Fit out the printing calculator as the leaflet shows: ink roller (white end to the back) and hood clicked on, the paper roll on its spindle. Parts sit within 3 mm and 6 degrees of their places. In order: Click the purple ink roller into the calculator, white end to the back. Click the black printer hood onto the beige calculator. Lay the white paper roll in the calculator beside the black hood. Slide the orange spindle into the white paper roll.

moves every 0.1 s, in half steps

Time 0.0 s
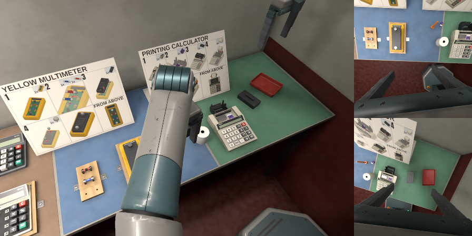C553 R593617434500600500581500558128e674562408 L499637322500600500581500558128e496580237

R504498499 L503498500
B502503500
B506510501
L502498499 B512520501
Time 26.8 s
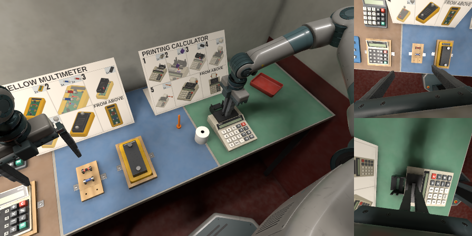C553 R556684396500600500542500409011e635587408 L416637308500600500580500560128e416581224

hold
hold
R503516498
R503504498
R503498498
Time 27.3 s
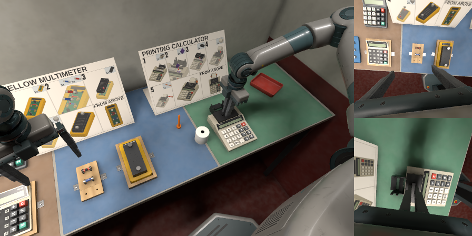C553 R556684396500600500542500409011e635587408 L415637309500600500580500561128e416581225

R502492499
hold
R502492499
hold
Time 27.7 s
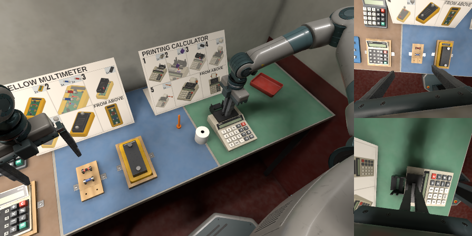C553 R556684396500600500542500409011e636587408 L415637309500600500580500561128e416581224

hold
R502498499500500500500
hold
hold
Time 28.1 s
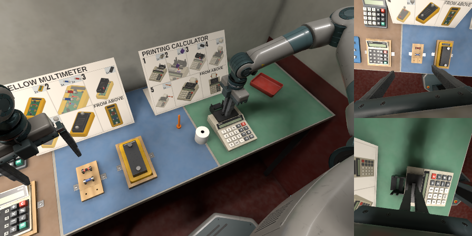C553 R556684396500600500542500409011e636587408 L415636309500600500580500561128e416580224

hold
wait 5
R502498499500500500513
hold
hold
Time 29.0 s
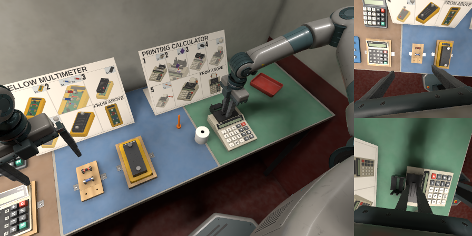C553 R556684396500600500542500409024e636587408 L415637309500600500580500561128e416581224

hold
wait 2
R503480498
R501460494500500503500
R490442485495498513500
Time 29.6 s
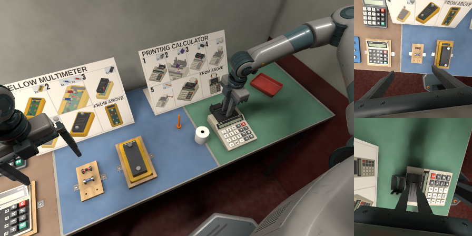C553 R556682396500600499542500409024e636586408 L415637309500600500580500561128e416581224

R478438472487498526500
R459452453478498545500
R448472436471498559514
R437488424466496570500e596560477
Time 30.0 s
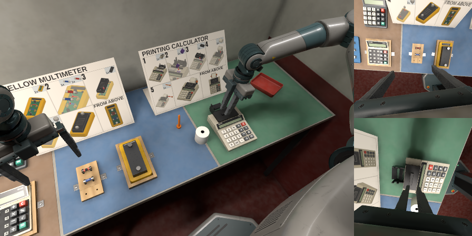C553 R551674390481598490543499410036e647588406 L415637309500600500580500561128e416581224

R435494421465496576528
R436492425466498573500
R444496434469498568522
R461506454478500549500
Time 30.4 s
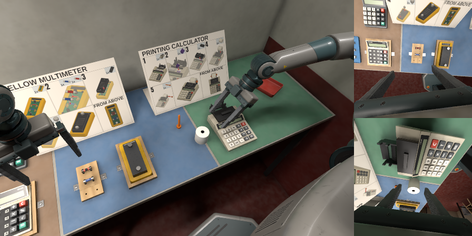C553 R541673378447580473545500411086e659598402 L415637309500600500580500561128e416580224

R479520473487500531500
R492520489
R497514495
hold
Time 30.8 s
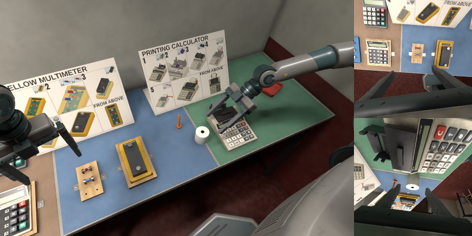C553 R538676375437571469545501411086e662604400 L415637309500600500580500561128e416580224

hold
hold
R495510493
R488522489499502498500
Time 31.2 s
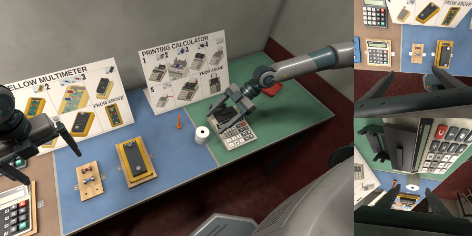C553 R538677375436570469545501411086e662604401 L415637309500600500580500560128e416580224

R478536486
R471544483e451514520
R467548481e449514521
R467550481
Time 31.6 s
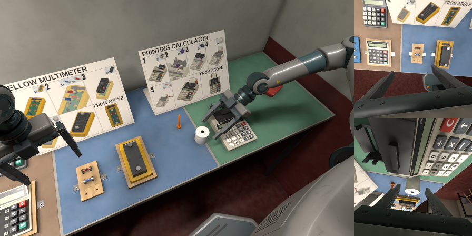C553 R533684373437571468544500410086e656606403 L415637309500600500580500561128e416581224

R470544482
R474540484500500500486
R481530487
R486522490
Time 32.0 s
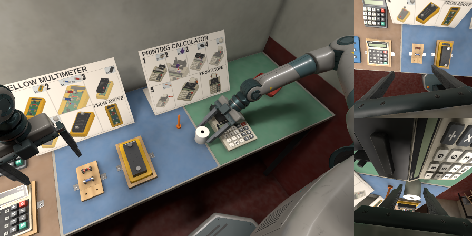C553 R529690370437571468545500410072e649609405 L415637309500600500580500561128e416581224

R491514494
R495508496
hold
hold
R500500497
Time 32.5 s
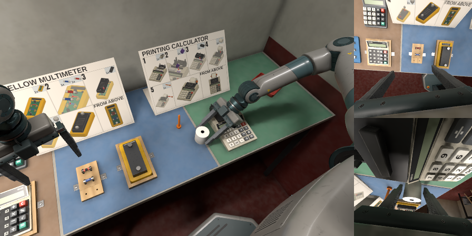C553 R528692370437571468544500410072e647610406 L415637309500600500580500561128e416581224

R500500497500500500460
R500500497500500500460
R502498499500500500460
R502498499500500500490
R502498499500500500490
R502498499500500500490
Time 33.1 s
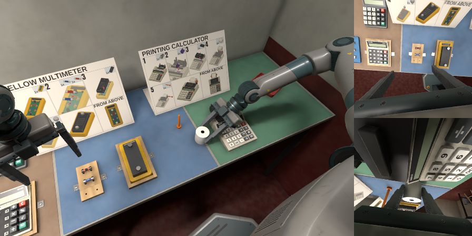C553 R528692370437571468544499410057e647610406 L415637309500600500580500561128e416581224

hold
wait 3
R500480497
R502460499502500499500
R507432510505500489500
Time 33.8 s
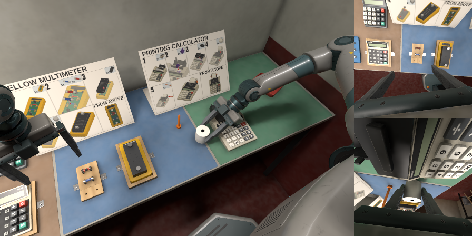C553 R528689370437571469544500410057e648610406 L415637309500600500580500561128e416581224

R514412524512500475500e484424509
R525404546522500455500e453390513
R535404564530500438500
R542410578536500423500
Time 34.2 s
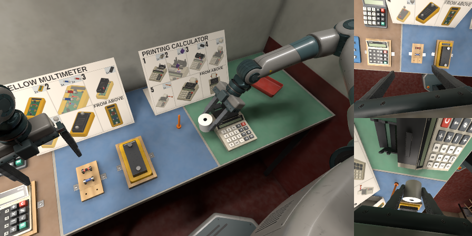C553 R532675377456587477544499410057e643596407 L416637309500600500580500561128e416580224

R547416584540500418500
R549430588541500415500e355374499
R552446588541502415500e344390490
R552468588541502415500e335414484
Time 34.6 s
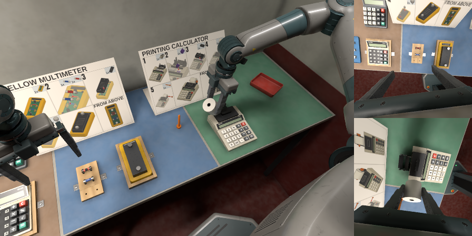C553 R539665391498600497544498410057e624576408 L415637309500600500580500561128e416581224

R550488589542502417500e326440478
R549510588544500416500
R548524586542500417500
R545536581541500422500
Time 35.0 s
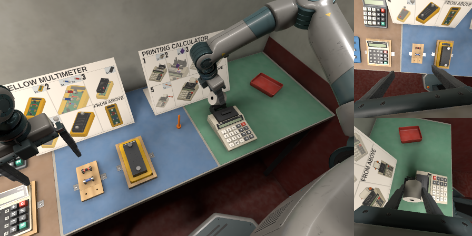C553 R546667405542589518542498409057e597569405 L415637309500600500580500561128e416580224

R539540573537498430500
R528542551527498452500
R518542529517498471500
R510532510
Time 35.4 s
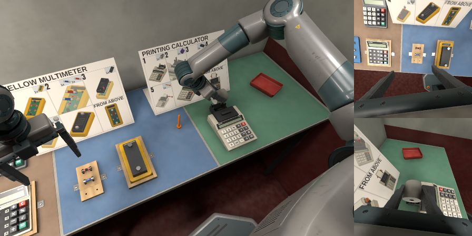C553 R550673413563572530542500409057e579576401 L415637309500600500580500561128e416580224

hold
R503508500
hold
hold
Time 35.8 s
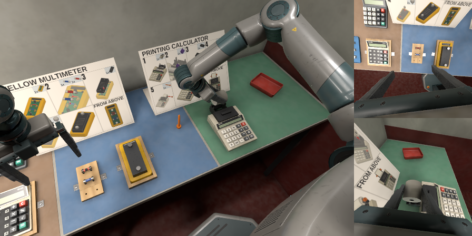C553 R550675413564571530543500410057e577578401 L415637309500600500580500561128e416580224

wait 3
R504498499
hold
hold
R503500500
R504504502500502500500
R504508502
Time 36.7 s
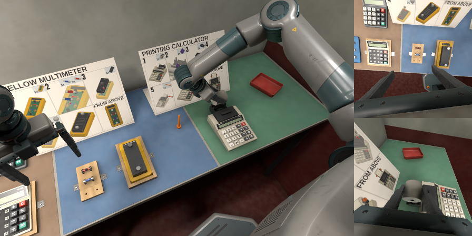C553 R551676413564571530543500410057e577578401 L415637309500600500580500561128e416580224

R504512502
R503512500
R504514499
R503512498498500501500
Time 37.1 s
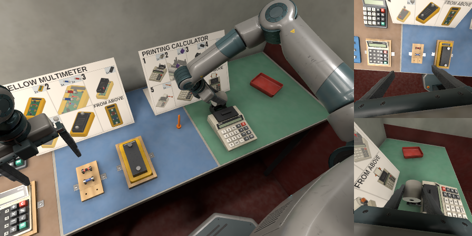C553 R551678414564571530542500409057e577580401 L415637309500600500580500561128e416580224

R503512498
R502512499
R503512500
R503514500
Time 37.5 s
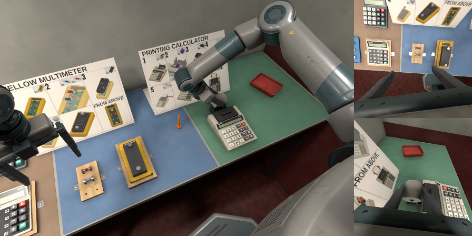C553 R551680414564571529542500409057e576581402 L415637309500600500580500561128e416580224

R502514499
R502514499
R502512499
R502512499e488508496
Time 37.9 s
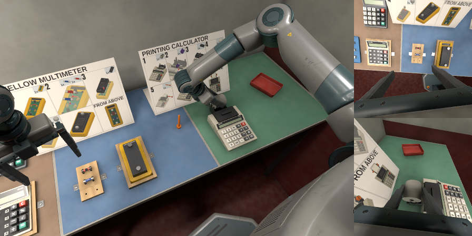C553 R551682414564571529542500409057e576583402 L415637309500600500580500561128e416580224

R503512500
R503512500
R504512499
R503510498
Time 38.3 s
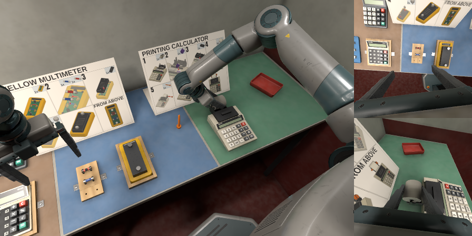C553 R551685414564571529542500409057e575584401 L415637309500600500580500561128e416580224

hold
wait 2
R503498500
hold
R503498500500500500510
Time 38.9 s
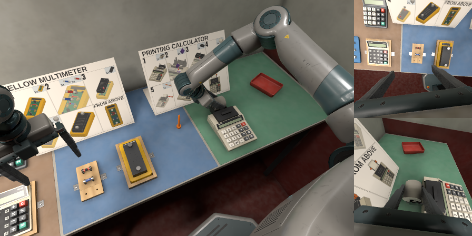C553 R551686413564571529542500409057e575585401 L415637309500600500580500561128e416580224

R503498500500500500506
hold
hold
hold
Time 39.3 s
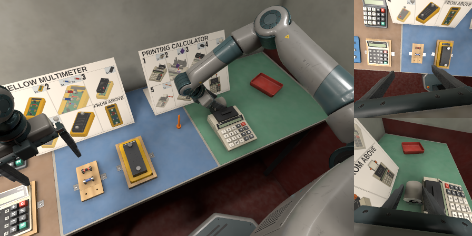C553 R551685413564571529542499409063e575585401 L415637308500600500580500561128e416580224

hold
R503492500
R503486500
R503478500
R502474499
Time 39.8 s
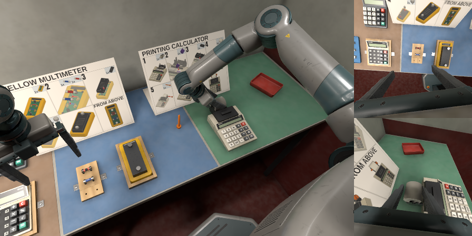C553 R551684414564571529542499409063e575583401 L415637309500600500580500561128e416580224

R502472499
R502470499
R500456497500500503500
R494444495495500511500
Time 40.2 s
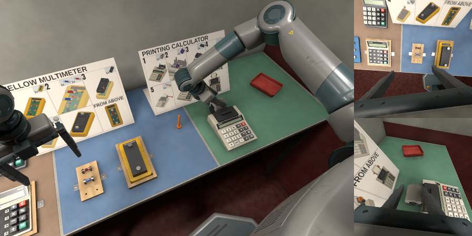C553 R551679414564571529542500409063e576580401 L415637309500600500580500561128e416580224

R477450484485500530500
R462468473475500552500
R449486465467500567500
R441494461462500578496e639500532
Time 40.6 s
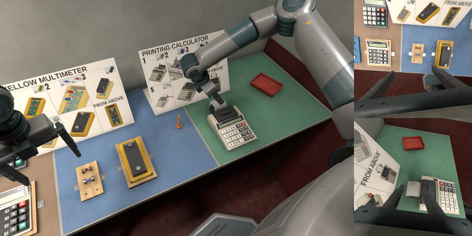C553 R546673410547586521542499409063e589574404 L415637308500600500580500561128e416580224

R434498458460500582500
R431500458460500582492
R429506457460500582500
R429512457461500584496
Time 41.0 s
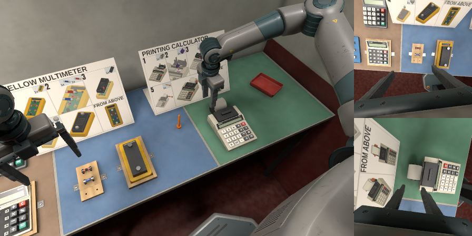C553 R535674404506600501543498410055e612578409 L415637309500600500580500561128e416581224

R431518458459500585500e636596510
R431524458459500585500e622610503
R432530459459500585500e610622496
R434534458461502584496
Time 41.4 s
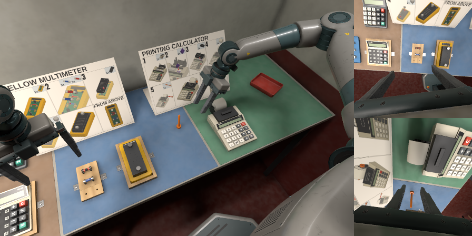C553 R523677397462590479545498411051e631594410 L415637309500600500580500561128e416581224

R440536464464502581500
R449534470467502575497e560640478
R465538481477502555500e538618478
R480540492485504535500e517588483
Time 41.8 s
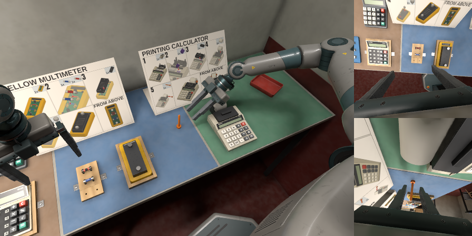C553 R515683391431564464545499411044e642614407 L415636309500600500580500561128e416581224

R490532497
hold
hold
hold
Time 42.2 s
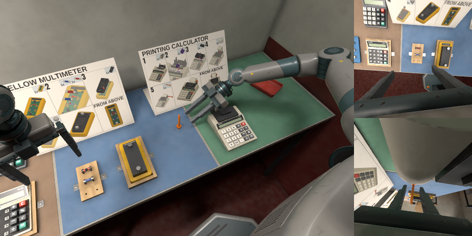C553 R513687391427557464544500410044e643620406 L415637309500600500580500561128e416581224

hold
R502500499
R498502497
R490506490
R481510484503498500500
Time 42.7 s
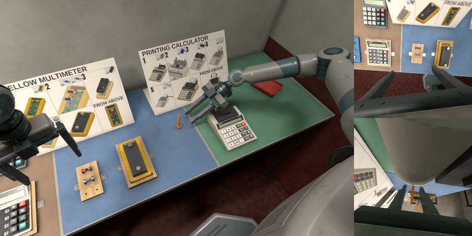C553 R513687391426557464544500410044e643621406 L415637309500600500580500561128e416581224

R471516479
R465520478
R461522476
R462522478
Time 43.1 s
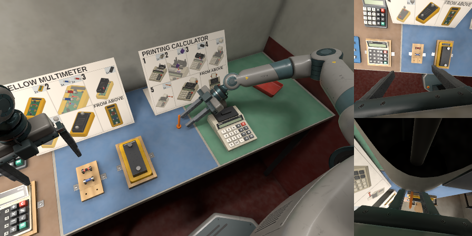C553 R508690388427558464545500411044e637622407 L415637309500600500580500561128e416581224

R465518481
R471516483500500500492
R479512488
R487508492
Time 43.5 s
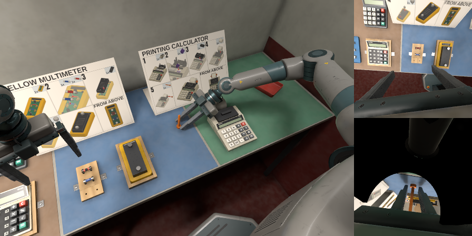C553 R502693385427557463545500411036e632624407 L415637309500600500580500561128e416581224

R491504494
hold
hold
hold
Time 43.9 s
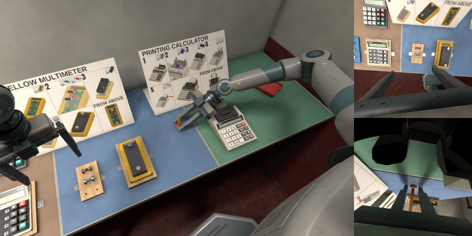C553 R501694384427558463545500411036e630625407 L415637309500600500580500561128e416581224

R502498499500500500464
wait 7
R500498497
hold
hold
hold
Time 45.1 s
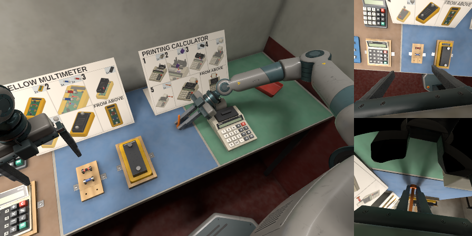C553 R501694384427558463545500411020e630625407 L415637309500600500580500561128e416581224

R515488504
R531476513
R554456525
R576438535502500496500
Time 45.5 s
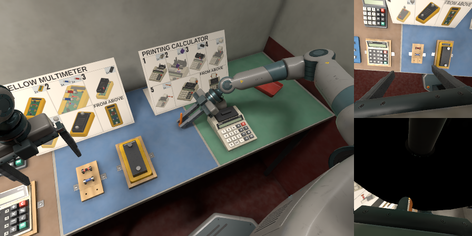C553 R504692386427558464545500411020e634623407 L415637309500600500580500560128e416581224

R591420539506500488500
R597406537510500476500e563394500
R596396533516500464500
R598392532521500453500
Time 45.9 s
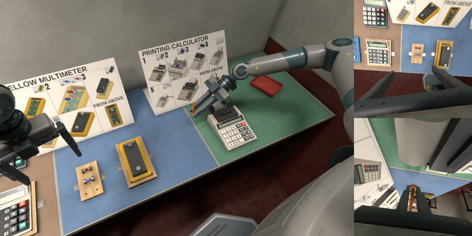C553 R519678392432566467544500410020e646609407 L416637309500600500580500561128e416581224

R605402539527500442500
R619422548531500432500
R631458562534500423500e477394499
R640492575537502418500e460410502
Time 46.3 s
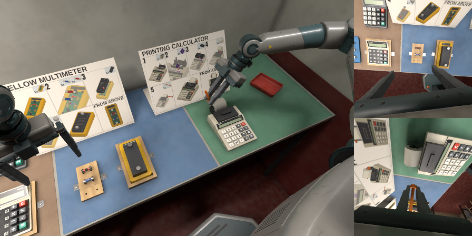C553 R536665399458588478545499410020e648590406 L415637309500600500580500561128e416581224

R643526583539502416500e446434506
R643546585540502418500e435452509
R640554585540502418500e423468512
R636550583540502418500e412472513
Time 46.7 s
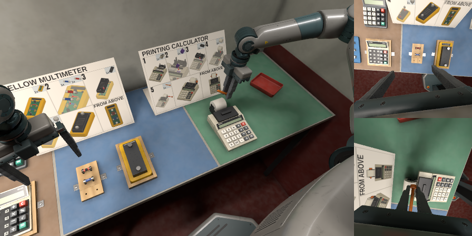C553 R558671412499600498543498410020e641581406 L415637309500600500580500561128e416581224

R623534575542502417500e399492517
R605520563541500420500e392506517
R573532542535500431500
R543552523528500449500
